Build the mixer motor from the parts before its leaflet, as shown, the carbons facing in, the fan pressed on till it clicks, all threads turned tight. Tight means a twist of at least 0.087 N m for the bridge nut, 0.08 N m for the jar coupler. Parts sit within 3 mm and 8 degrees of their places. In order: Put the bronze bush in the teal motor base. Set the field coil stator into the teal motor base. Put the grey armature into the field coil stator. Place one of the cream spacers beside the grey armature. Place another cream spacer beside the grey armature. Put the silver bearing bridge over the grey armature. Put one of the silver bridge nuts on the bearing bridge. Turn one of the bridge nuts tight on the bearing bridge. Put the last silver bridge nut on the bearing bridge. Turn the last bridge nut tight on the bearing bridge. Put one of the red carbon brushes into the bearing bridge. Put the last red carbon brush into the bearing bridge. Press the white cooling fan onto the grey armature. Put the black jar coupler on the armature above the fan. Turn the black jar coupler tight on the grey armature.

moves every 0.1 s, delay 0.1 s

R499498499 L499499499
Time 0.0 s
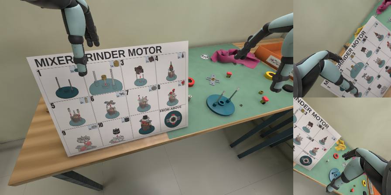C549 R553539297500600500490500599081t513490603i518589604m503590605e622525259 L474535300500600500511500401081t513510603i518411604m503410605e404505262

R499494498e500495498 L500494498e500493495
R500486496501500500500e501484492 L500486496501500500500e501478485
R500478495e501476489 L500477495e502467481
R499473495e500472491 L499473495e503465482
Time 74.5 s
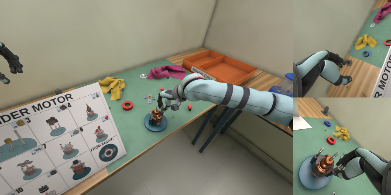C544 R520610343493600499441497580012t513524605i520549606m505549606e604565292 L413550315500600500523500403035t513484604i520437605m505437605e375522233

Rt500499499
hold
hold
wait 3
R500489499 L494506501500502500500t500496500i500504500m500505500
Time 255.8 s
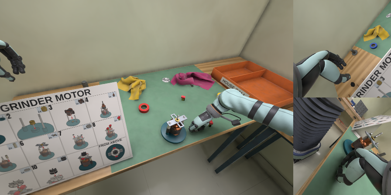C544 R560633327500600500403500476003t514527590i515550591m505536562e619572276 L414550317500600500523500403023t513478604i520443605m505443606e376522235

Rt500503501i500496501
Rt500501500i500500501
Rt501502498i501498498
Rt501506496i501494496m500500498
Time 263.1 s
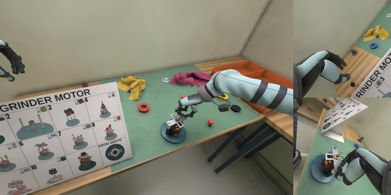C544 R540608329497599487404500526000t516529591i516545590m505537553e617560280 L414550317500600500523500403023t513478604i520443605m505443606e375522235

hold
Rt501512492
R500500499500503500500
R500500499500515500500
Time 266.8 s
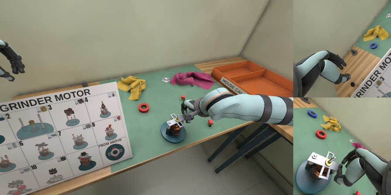C544 R541609329493600497479501598009t514524590i514555591m505536562e617555280 L414550317500600500523500403023t513478604i520443605m505443606e375522235

R499499500502448498500
R499499500503450499500
R499499500503453499500
R499499500502457500500
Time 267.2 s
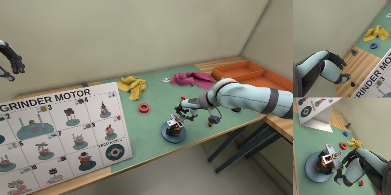C544 R541609329500600498412501547009t514524590i514555591m505536562e620555277 L414550317500600500523500403023t513478604i520443605m505443606e375522235

R499499499502463500500
R499499499501478500500
hold
hold
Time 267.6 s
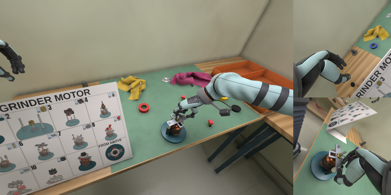C544 R541609329500600500401500514009t514524590i515555591m505536562e618558279 L414550317500600500523500403023t513478604i520443605m505443606e375522235

R500498498
Rt500503500i500498500
Rt500505500i500495500
hold
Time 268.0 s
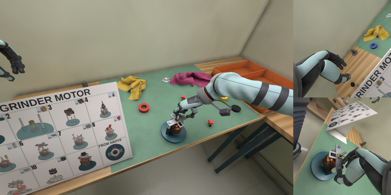C544 R541609329500600500401500514008t514525590i515554591m505536562e618558280 L414550317500600500523500403023t513478604i520443605m505443606e375522235

Ri501495500
Ri501495500
Rt500496500i500495500
Rt501497500i500499500
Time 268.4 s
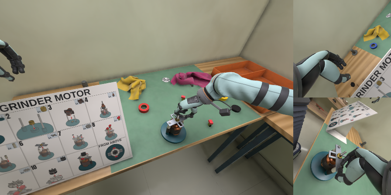C544 R541609329500600500401500514002t514528591i516548592m505536562e618558279 L414550317500600500523500403023t513478604i520443605m505443606e375522235

Rt501501499i501498499
Rt501506498i501495497m500500498
Rt500508497i501493496m500500497
hold
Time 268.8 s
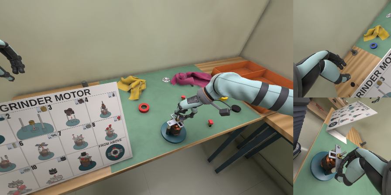C544 R541609329500600500401500514001t515528590i516547591m505536561e618558279 L414550317500600500523500403023t513478604i520443605m505443606e376522235

Rt500507497i501493496m500500497
R501498499501502501500
R501499500501513500500m500500497
R501499500500526500500t501506497
R501498499500534500500m500500497
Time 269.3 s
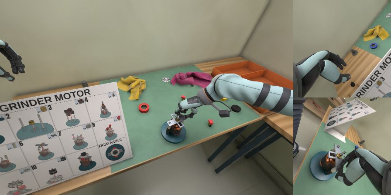C544 R541609329500600500403500523000t514529590i516546591m506536557e619557278 L414550317500600500523500403023t513478604i520443605m505443606e375522235

R501499499500537500500
R501499499500540500500
R501499499500543500500i501493497m500501498
R501499499500545500500
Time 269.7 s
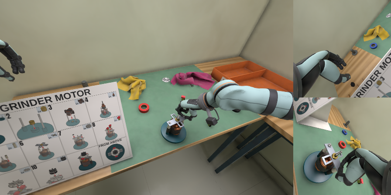C544 R541609329501600500430501571000t515529590i516546591m506536554e620553276 L414550317500600500523500403023t513478604i520443605m505443606e376522235

R501498499501545500500
R501499499501545500500
R501499499500544500500
R501499498500542499500
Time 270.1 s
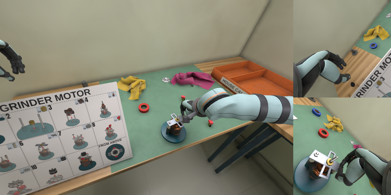C544 R541609329499600500491500600001t515529590i516546591m506537553e615555283 L414550317500600500523500403023t513478604i520443605m505443606e375522235

R501499498500540498500
R500499498500536499500
R500499498500530499500
R501498498499518499500
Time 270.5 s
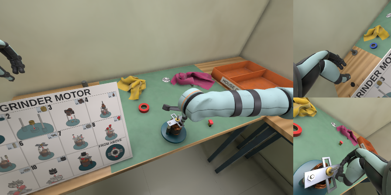C544 R541609329499600501550500587001t514528590i516546591m506537553e603553294 L414550317500600500523500403023t513478604i520443605m505443606e376522235

R501498498499506499500
hold
hold
hold
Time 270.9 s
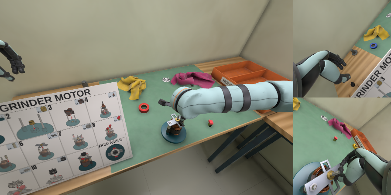C544 R542609328500600500563500578001t514528590i516546591m506537553e599550296 L414550317500600500523500403023t513478604i520443605m505443606e376522235

hold
R501499498
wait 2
Rt501505498i501495498
Rt500502499i500498499
Rt500499500i500501500
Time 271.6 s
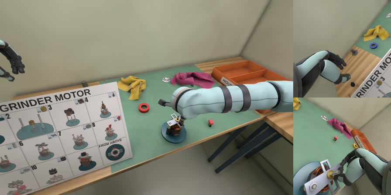C544 R542609328500600500563500578002t514528590i515547592m506537553e599550296 L414550317500600500523500403023t513478604i520443605m505443606e376522235

Rt500499500i500501500
Rt500498500i500502500
Rt500497500i500502500
Rt500494501i499507500m500500501
Rt500496501i499508500m500499505
Rt500499500i499508500m500500505
Rt500501500i499506500m500500505
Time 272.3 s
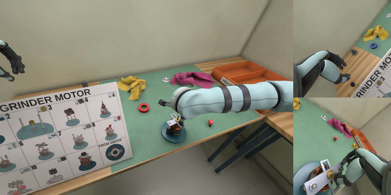C544 R542609328500600500563500578010t514522591i515553591m506537554e599550296 L414550317500600500523500403023t513478604i520443605m505443606e376522235

R500499499500498500500i499502500m500500505
R500499499500484500500i500499500
R500498500500469500500i500497500m500500503
R501498500500460500500
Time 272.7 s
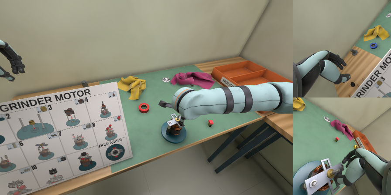C544 R542609328500600499549500587011t514523590i514557591m506537561e604554293 L414550317500600500523500403023t513478604i520443605m505443606e376522235

R501498499500454501500i500499500e535508470
R501498499501450501500t500503499i500497499m500500499
R500498500501448501500t500506498i501494497m500500497
R499498500500447501500t500507497i501493497
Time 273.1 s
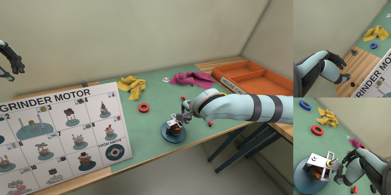C544 R541609328501600499490501599010t514524590i514556592m506537562e615556283 L414550317500600500523500403023t513478604i520443605m505443606e375522235

R499498500500447501500t500498501i500501501m500500502
R500498500501449501500m500500502
R500498501501453502500
R499498500500457502500m500500501
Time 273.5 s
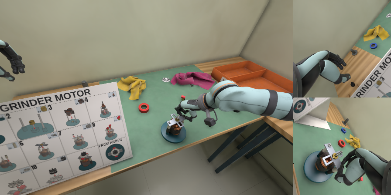C544 R541609329502600500422502562007t514526590i515554591m506537561e620554276 L414550317500600500523500403023t513478604i520443605m505443606e375522235

R498498499500463501500
R499498499500478501500
hold
R500499499500499500500
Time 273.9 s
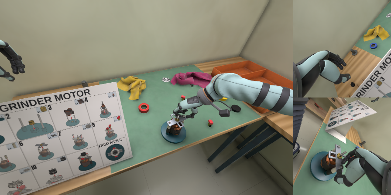C544 R540609329500600500401500515009t514524591i515555592m506537562e618558279 L414550317500600500523500403023t513478604i520443605m505443606e375522235

hold
hold
hold
hold
hold
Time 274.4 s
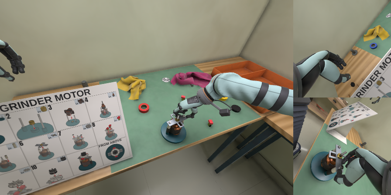C544 R540609329500600500401500514009t514524591i515555591m506537562e618558279 L414550317500600500523500403023t513478604i520443605m505443606e375522235

R500499500
Ri499501500
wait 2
Rt500505500i500496501
hold
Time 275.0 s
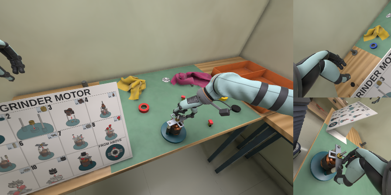C544 R540609329500600500401500514010t514524591i514555591m506537562e618558280 L414550317500600500523500403023t513478604i520443605m505443606e375522235

Ri500495500
Rt500497500i501495500
Ri500495500
Ri500495500
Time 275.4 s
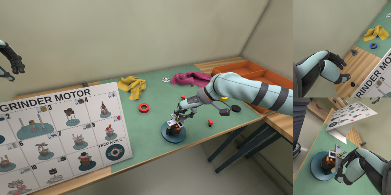C544 R540609329500600500401500514005t514525591i515549592m506537562e618558280 L414550317500600500523500403023t513478604i520443605m505443606e375522235

Ri500495500
Rt500500499i500499500
R501499499t501504498i501498498m500500499
Rt501507498i501496497m500500497
Rt501508497i501494496
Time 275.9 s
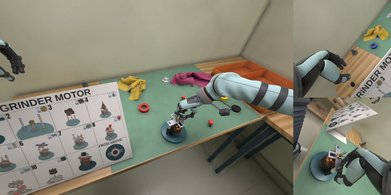C544 R540609329500600500401500514003t515526590i516546591m506537562e618558280 L414550317500600500523500403023t513478604i520443605m505443606e376522235

Rm500500497
R501498499500507500500t500506498i501493497m500500497
R501498499500520500500
R501498499500531500500m500500497
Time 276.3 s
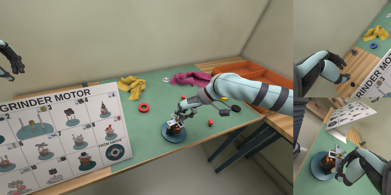C544 R541609329500600500402500518001t515528589i516546591m506537558e618558279 L414550317500600500523500403023t513478604i520443605m505443606e375522235

R502499499500536500500
R502499499500539500500t501506497m500500497
R501499499500542500500
R502499499501544500500
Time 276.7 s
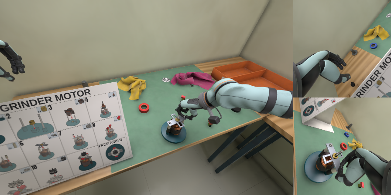C544 R541609329501600499424501565001t514528590i516546591m506537555e620553276 L414550317500600500523500403023t513478604i520443605m505443606e376522235

R502499499501545500500m500501498
R501499499501546500500
R501499499501545499500
R501499498500543499500
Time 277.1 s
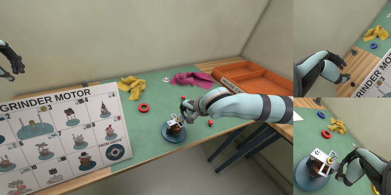C544 R541609329499600499483500599001t514528590i516545591m506538553e616555282 L414550317500600500523500403023t513478604i520443605m505443606e375522235

R501499498500541499500
R500499498500538499500
R500499498500535499500
R500499498500525498500
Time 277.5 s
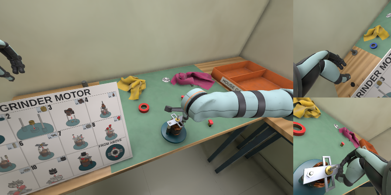C544 R542609329499600500544500590001t514528590i516545591m506538553e605553292 L414550317500600500523500403023t513478604i520443605m505443606e376522235

R500499499500511498500
hold
hold
hold
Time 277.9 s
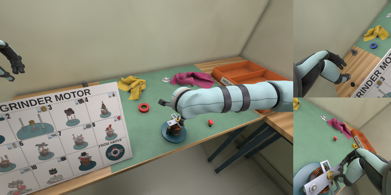C544 R542609329500600501563499577001t514528590i516545591m506538553e599550296 L414550317500600500523500403023t513478604i520443605m505443606e376522235

Rt501503499i501497499
Rt500501500i500499500
Rt500499500i500501500
Rt500498500i499502500
Rt500498500i499502500
Rt500497500i500503500
Rt500495500i499509500m500499504
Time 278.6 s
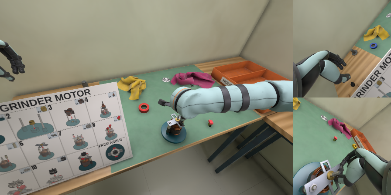C544 R542609329501600500563499578004t513525590i516547591m506538553e598550296 L414550317500600500523500403023t513478604i520443605m505443606e376522235

Rt501497500i499511500m500500505
Rt501500500i499510500m500500505
Rm499500505
R501498499500491501500t501502500i500500501m499500504
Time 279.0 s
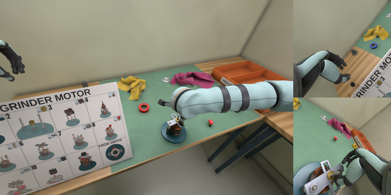C544 R542609329501600500563499578013t514522590i514558591m506537558e598550296 L414550317500600500523500403023t513478604i520443605m505443606e376522235

R500498499500476501500t501502501i500497501m500499504
R500498499500463500500t500501501
R501499500500455500500
R501499500500450501500e534504468
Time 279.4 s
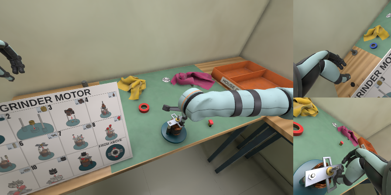C544 R541609329500600500535500594010t515524591i514557592m505536562e606555291 L414550317500600500523500403023t513478604i520443605m505443606e376522235

R500498499500447501500t500500499i500498499
R500498500501446501500t500503499i501495498m500500498
R500498500501446501500t500499500i500499500m499500500
R499498500500448501500i500501501m500500501
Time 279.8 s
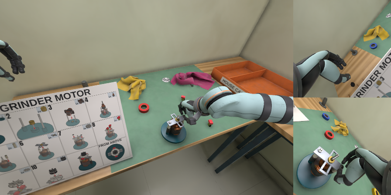C544 R541609329501600499458501591008t514525590i515554591m506536562e619555279 L414550317500600500523500403023t513478604i520443605m505443606e375522235

R499498501500450502500
R499498501500453502500i500501500
R499498499500457501500
R499498498500467501500i500499499
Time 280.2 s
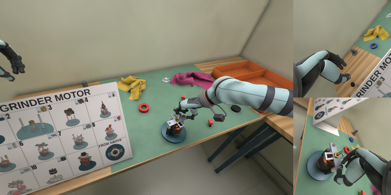C544 R541609329501600500404501528010t514523590i514557592m506536563e618557279 L414550317500600500523500403023t513478604i520443605m505443606e375522235

R499499498500484501500
Ri501497498
R501498497
Ri501496498
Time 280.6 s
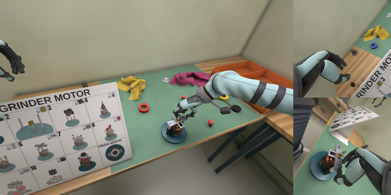C544 R540609329500600500400500506011t514523590i514557592m506536563e617559280 L414550316500600500523500403023t513478604i520443605m505443606e375522234

hold
hold
R502498496500498500500
R503498495500496500500i501496499
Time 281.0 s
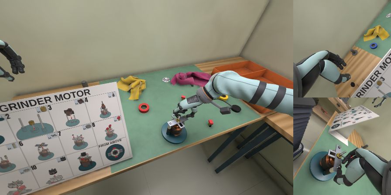C544 R541609329500600500400500506011t514523590i514556592m506536563e617559280 L414550317500600500523500403023t513478604i520443605m505443606e376522234

hold
Ri500500501
Ri499502501
hold
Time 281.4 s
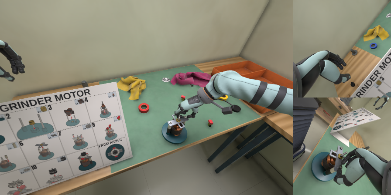C544 R541609328500600500400500503009t514523590i515553591m506536563e617559280 L414550317500600500523500403023t513478604i520443605m505443606e375522235

R500499499t500502500i500497500
R502499498t500505500i500495500
R503499497
Ri500495500
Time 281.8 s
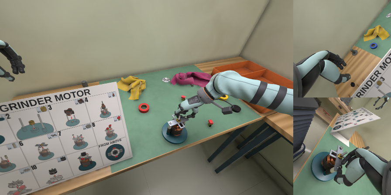C544 R542609328500600500400500503005t514526591i515551591m506536563e618559280 L414550317500600500523500403023t513478604i520443605m505443606e375522235

Rt500502500i500495500
Rt500499500
Rt500499499i500499499
Rt501502498i501497498m500500498
Rt501506497i501495497m500500497
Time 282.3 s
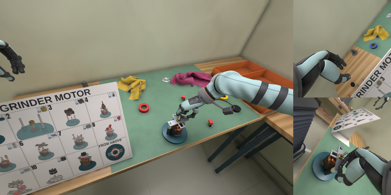C544 R542609328500600500400500503002t515527590i516547591m506536562e618559280 L414550317500600500523500403023t513478604i520443605m505443606e376522235

Rt501506497
R501499499501502500500t501507497i501493497m500500497
R501499499501514500500m500500497
R501499499500527500500
R502499499500535500500m500500497
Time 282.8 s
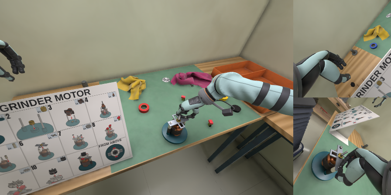C544 R542609328500600500402500518000t515529589i516546591m506536558e620556277 L414550317500600500523500403023t513478604i520443605m505443606e376522235

R502499499500540500500
R501499499500544500500m500500497
R501500498500546500500
R501500498501547500500
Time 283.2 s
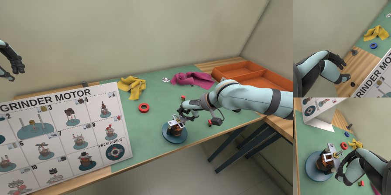C544 R542609328501600499425501566000t515528590i516546591m506536555e621553275 L414550317500600500523500403023t513478604i520443605m505443606e376522235

R501499499501548500500m500501498
R501499499501548500500
R501499498501547500500
R500499498500545499500
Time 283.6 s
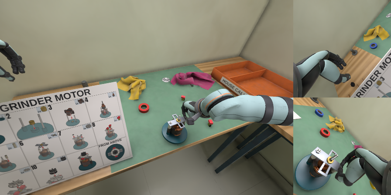C544 R543609328500600499488501599001t514528590i516546591m506537553e617554281 L414550317500600500523500403023t513478604i520443605m505443606e375522235

R500499499500542499500
R500499499500538499500
R500499498500533499500
R500499499500520498500
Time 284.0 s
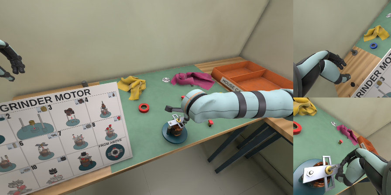C544 R543609328499600500549501587001t514528590i516545591m506537553e605553292 L414550317500600500523500403023t513478604i520443605m505443606e376522235

hold
hold
R501499499500500500500
hold
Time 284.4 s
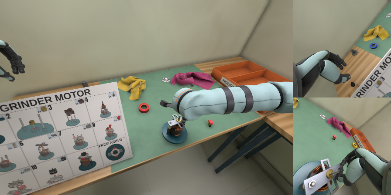C544 R543609327500600500564500577001t514528590i516545591m506537553e600550296 L414550317500600500523500403023t513478604i520443605m505443606e375522235

Rt502506498i501496498
Rt500502499i500498499
Rt500499500i500501500
Rt500499500i500501500
Rt500498500i500502500
R500499499t500497500i499503500
Rt500494501i499507500m500500502
Rt500495500i498509500m500499505
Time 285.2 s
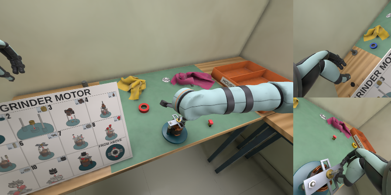C544 R543609327500600500564500577006t514525590i515548591m506537553e600550296 L414550317500600500523500403023t513478604i520443605m505443606e376522235

Ri499509501m500500505
Rt501498500i500504501m500500505
Rt501500501i500501501m499500505
Ri500498500
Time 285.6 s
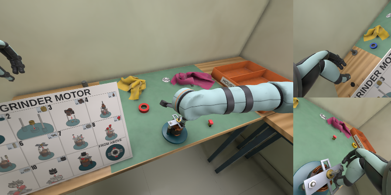C544 R543609327500600500564500577014t514521590i514557591m506537558e600550295 L414550317500600500523500403023t513478604i520443605m505443606e376522235

Rm500500503
hold
R501499499500497500500m500500501
R500499500500484500500
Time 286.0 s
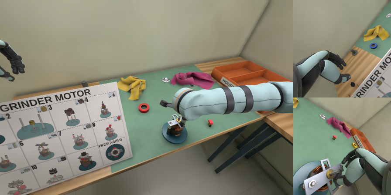C544 R543609327500600500563500577012t514521590i514555591m505537562e600550296 L414550317500600500523500403023t513478604i520443605m505443606e376522235

R500499500500470500500
R501499499500460500500
R501498499500455501500t500501500e533508470
R501498500500451501500t500504499i501496499m500500499
